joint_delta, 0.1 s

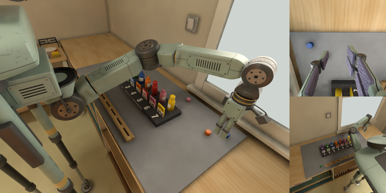R joints 1 110 89 72 71 97 16, 691 -379 168, 0 0 -100, -100 0 0, 43. Torso joints 620. Base. Camera 244 -501 606, 43 64 -64, 84 -54 2

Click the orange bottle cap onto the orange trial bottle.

R470484507515512485519502 B500500500
